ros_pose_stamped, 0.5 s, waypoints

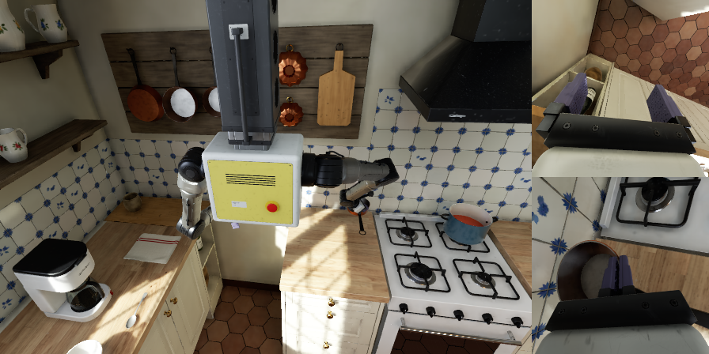R 518 -473 150, 39 -64 -66, -91 -38 -17, 3. L 419 243 79, 6 -12 -99, -97 -24 -3, 94. Base. Camera -821 -196 1178, 83 17 -53, 17 -98 -5
right_pose: {position: {x: 0.5184, y: -0.4733, z: 0.1498}, orientation: {x: 0.738, y: -0.534, z: 0.382, w: 0.159}}
right_gripper: {position: 0.0027}
left_pose: {position: {x: 0.4191, y: 0.2432, z: 0.0791}, orientation: {x: 0.784, y: -0.617, z: 0.064, w: 0.029}}
left_gripper: {position: 0.0940}
base: {forward: 0.0000, left: 0.0000, turn_left: 0.000}

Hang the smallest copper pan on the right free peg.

right_pose: {position: {x: 0.5127, y: -0.3748, z: 0.2546}, orientation: {x: 0.633, y: -0.677, z: 0.371, w: -0.063}}
right_gripper: {position: 0.0000}
left_pose: {position: {x: 0.4195, y: 0.2432, z: 0.0791}, orientation: {x: 0.784, y: -0.617, z: 0.064, w: 0.028}}
base: {forward: 0.0000, left: 0.0001, turn_left: 0.000}
